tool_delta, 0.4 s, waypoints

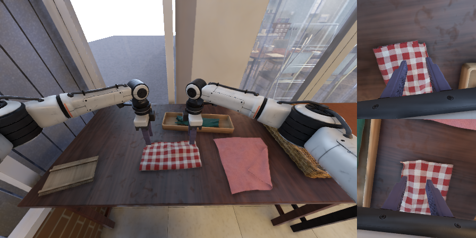R 63 449 391, 0 100 0, 5 0 -100, 44. L -144 450 389, 0 100 0, -5 0 100, 44. Base. Head 0 40. Camera 538, 0 64 77, 100 0 0

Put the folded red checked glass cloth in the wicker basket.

R507512508499500550509 L507486507501500450508 B500500500 E500499
